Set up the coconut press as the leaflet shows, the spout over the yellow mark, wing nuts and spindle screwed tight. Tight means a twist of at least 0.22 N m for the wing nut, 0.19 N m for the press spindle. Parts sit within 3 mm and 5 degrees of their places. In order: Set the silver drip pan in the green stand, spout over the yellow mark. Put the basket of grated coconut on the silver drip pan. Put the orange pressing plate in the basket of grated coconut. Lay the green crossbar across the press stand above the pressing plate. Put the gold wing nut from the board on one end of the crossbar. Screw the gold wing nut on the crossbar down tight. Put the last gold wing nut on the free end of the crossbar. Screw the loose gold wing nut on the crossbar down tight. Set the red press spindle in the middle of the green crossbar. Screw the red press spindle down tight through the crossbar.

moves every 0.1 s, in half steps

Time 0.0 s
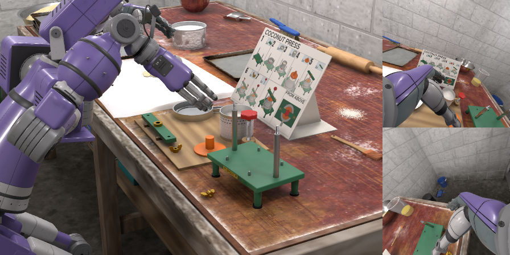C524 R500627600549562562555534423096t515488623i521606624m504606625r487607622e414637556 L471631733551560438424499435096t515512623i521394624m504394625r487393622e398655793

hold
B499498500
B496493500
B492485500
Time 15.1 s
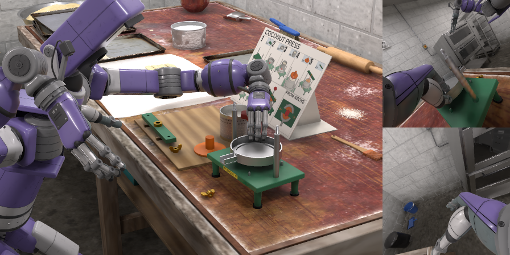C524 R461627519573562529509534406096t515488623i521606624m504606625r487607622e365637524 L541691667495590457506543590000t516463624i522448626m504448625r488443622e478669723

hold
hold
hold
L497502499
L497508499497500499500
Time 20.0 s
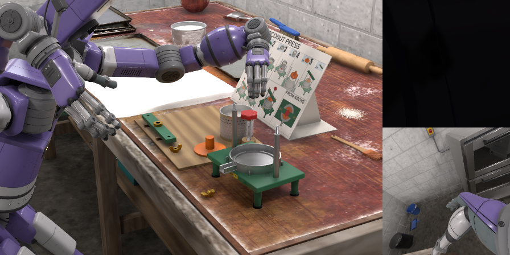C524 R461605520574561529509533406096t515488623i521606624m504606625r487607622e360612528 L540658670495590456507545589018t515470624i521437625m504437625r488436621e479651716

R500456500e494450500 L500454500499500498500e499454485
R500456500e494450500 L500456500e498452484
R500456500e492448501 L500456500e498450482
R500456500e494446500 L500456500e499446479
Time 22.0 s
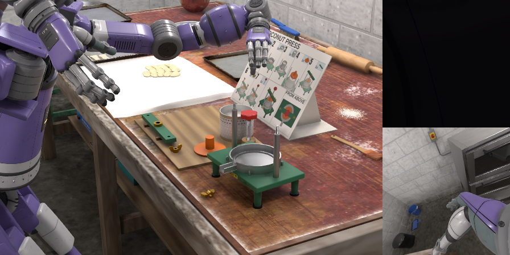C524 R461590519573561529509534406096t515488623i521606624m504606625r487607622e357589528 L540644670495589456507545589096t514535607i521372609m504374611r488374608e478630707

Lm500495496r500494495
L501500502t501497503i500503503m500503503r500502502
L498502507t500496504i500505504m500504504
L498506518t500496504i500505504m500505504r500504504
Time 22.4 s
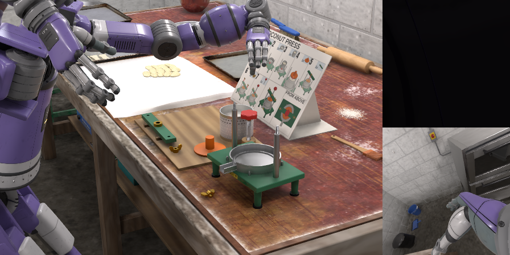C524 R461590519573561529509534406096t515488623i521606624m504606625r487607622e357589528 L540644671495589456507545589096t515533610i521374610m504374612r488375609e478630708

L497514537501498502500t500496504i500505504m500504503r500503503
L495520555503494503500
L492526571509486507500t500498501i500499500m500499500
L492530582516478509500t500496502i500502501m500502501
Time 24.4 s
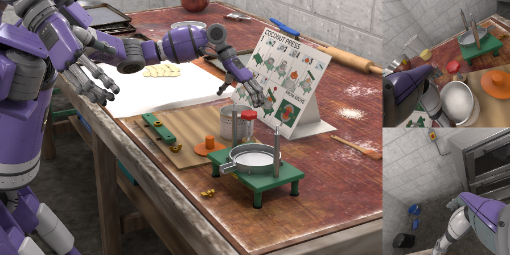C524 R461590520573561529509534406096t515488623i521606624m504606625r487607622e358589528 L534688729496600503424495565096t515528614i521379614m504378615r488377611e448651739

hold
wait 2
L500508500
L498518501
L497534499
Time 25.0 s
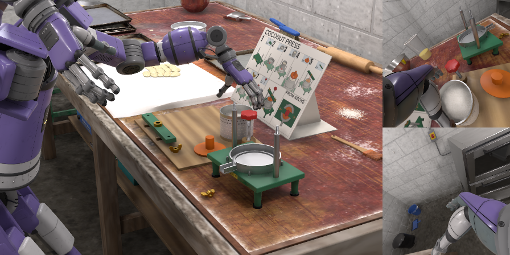C524 R461590519573561529509534406096t515488623i521606624m504606625r487607622e358589528 L534690729496600503425495565096t515528614i521379614m504378615r488377611e447651738

L497542499
L497546499
L498538501
L500528500
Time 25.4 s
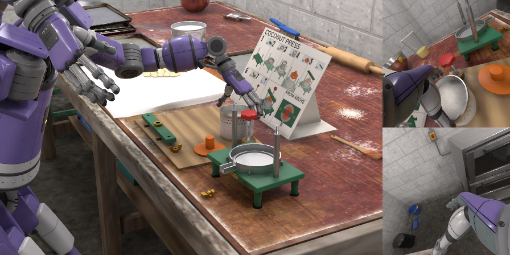C524 R461590520573561529509534406096t515488623i521606624m504606625r487607622e358589528 L533698729496600503425495565096t515528614i521379614m504378615r488377611e446654737

L500518500
L500508500
hold
hold
Lt500497502i500502502m500502502r500504502
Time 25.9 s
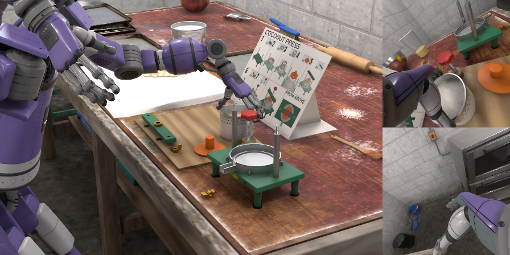C524 R461590520573561529509534406096t515488623i521606624m504606625r487607622e358589528 L533700729496600503425495565096t515528614i521379614m504378615r488377611e446655737

Lt500495503i500504503m500505504r500506504
Li500504504
Li500505504m500505504r500504503
Li500506504m500505504r500504503
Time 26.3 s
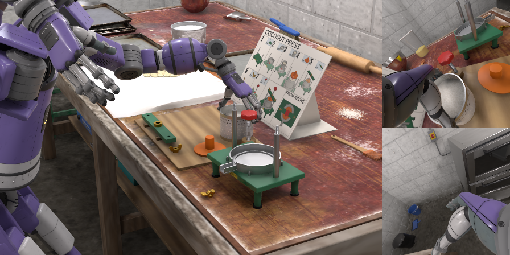C524 R461590520573561529509534406096t515488623i521606624m504606625r487607622e358589528 L533700729496600503425495565096t515523617i521384619m504384620r488384616e446655737

Lt500498501i500508504m500506503r500505503
Lt500497501i500507504m500506503r499505503
Lt500496502m500506503r499505503
Lt500497502i500501500m500505503r500504503
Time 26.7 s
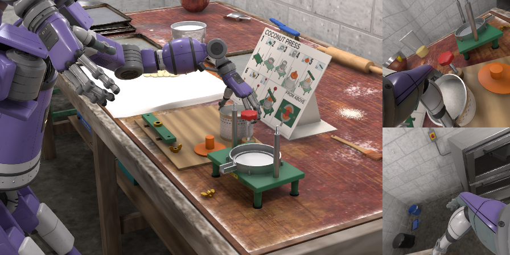C524 R461590519573561529509534406096t515488623i521606624m504606625r487607622e358589528 L533700729497600503425495565096t515520618i521388622m504391624r487390620e446655737

Lt500502500m500505502r500505502
Lt501502499m500505501r500506501
Lm500505500r500506500
Lt500499500m500499500r500503500
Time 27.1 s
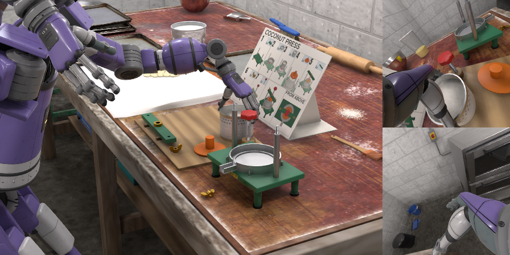C524 R461590519573561529509534406096t515488623i521606624m504606625r487607622e358589528 L533700729496600503425495565096t515522618i521389621m504396625r487397621e446655737

Lt500482506i500509503m500504501
Lt500465507i499518505m500510501
Lt501455505i499525505m500515501
Lm500516501
Li499525505m500517501
hold
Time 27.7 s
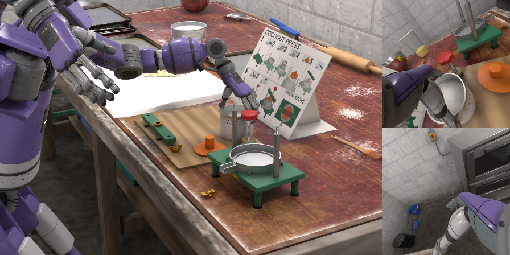C524 R461590519573561529509534406096t515488623i521606624m504606625r487607622e358589528 L533700729496600504424495565096t516513622i522392622m504395626r487397621e446655737

Lt500461502m501518501
L502502499
L504500499
hold
Lt498463502i498528506m501521501
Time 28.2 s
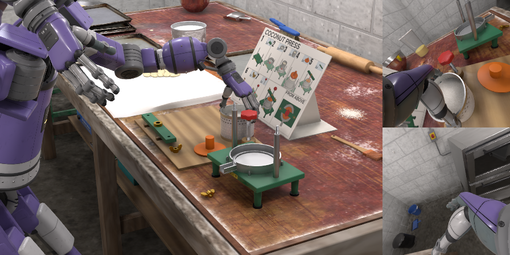C524 R461590519573561529509534406096t515488623i521606624m504606625r487607622e358589528 L533699729495600504424494565096t517512623i522389621m504392625r487397621e447654737

Lt497463501m501522501r500504501
L501502497
hold
L501502497
L501496497t496463502i498530506r501503501
L501490497
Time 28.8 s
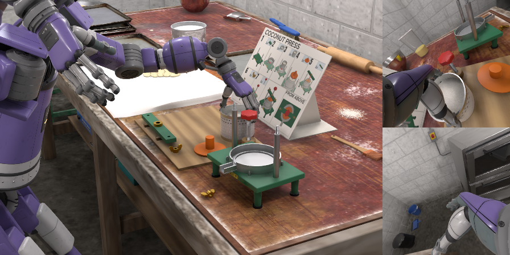C524 R461590520573561529509534406096t515488623i521606624m504606625r487607622e358589528 L533699729495600505425493565096t516513622i522389621m504392625r487397622e447654737

L501474497r501505501
L500458500t497464502r501507501
L500440500
L500430500m501523501r501505501
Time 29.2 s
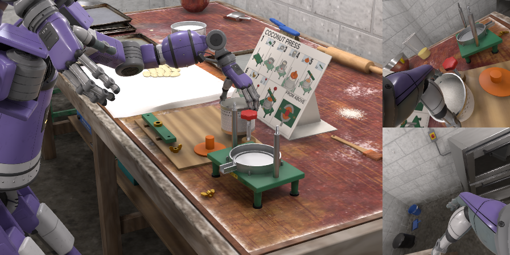C524 R461590520573561529509534406096t515488623i521606624m504606625r487607622e358589528 L533691729496600504425495565096t516513622i522390621m504392625r487398622e446653738

L502426499t496464502r501503501
L501426497
L500426496t496465502r501506501
L500426494
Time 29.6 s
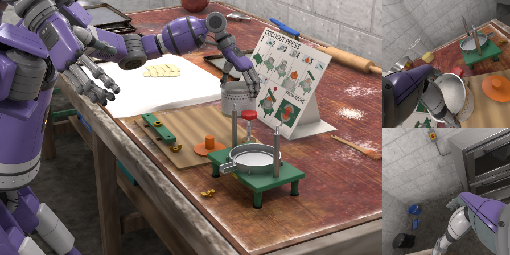C524 R461590520573561529509534406096t515488623i521606624m504606625r487607622e358589528 L533676729496600504424495565096t514513622i522390621m504392625r487397622e448648740

L500426489
L501428487
L501428480
L501428474
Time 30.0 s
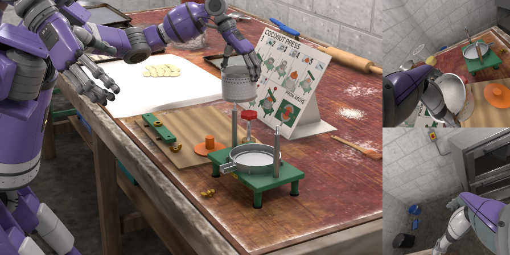C524 R461590520573561529509534406096t515488623i521606624m504606625r487607622e358589528 L534662725496600504425495565096t514513622i522391621m504392626r487397622e452643740

L501434463
L503438456
L504444447t498466502i498529505
L504450441
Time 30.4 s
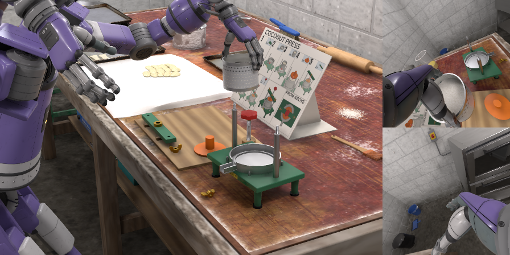C524 R461590520573561529509534406096t515488623i521606624m504606625r487607622e358589528 L534650716496600504424495565096t514513622i522391621m504392626r487398622e456639738

L504458435
L505466432
L505470428
L505474426
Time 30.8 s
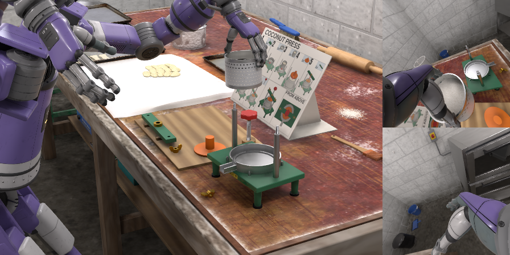C524 R461590520573562529509534406096t515488623i521606624m504606625r487607622e358589528 L535644702496600504425495565096t514513622i522391621m504392626r487398622e462637732

L505478426
L504484424
L504486424
L504488424
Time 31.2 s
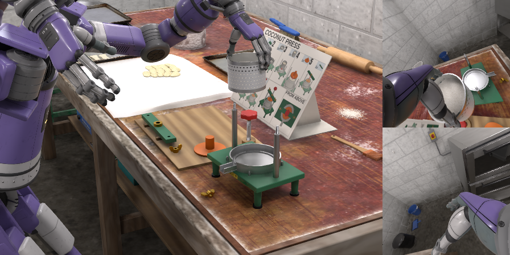C524 R461590520573562529509534406096t515488623i521606624m504606625r487607622e358589528 L536641686496600504424495565096t514513622i522391621m504392626r487398622e467637725

L506490423
L505494428t499467502i497529505m501524501
L505496426
L505498426
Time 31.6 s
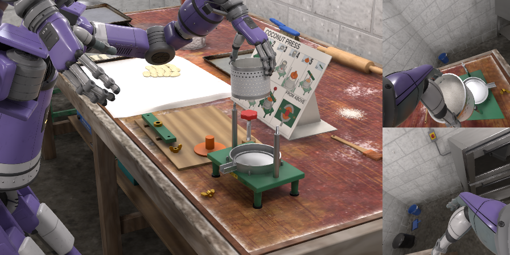C524 R461590520573562529509534406096t515488623i521606624m504606625r487607622e358589528 L538641671496600504425495565096t515513622i521391621m504393626r487398622e472636717

L504504424
L505510426
L504522430
L503532439
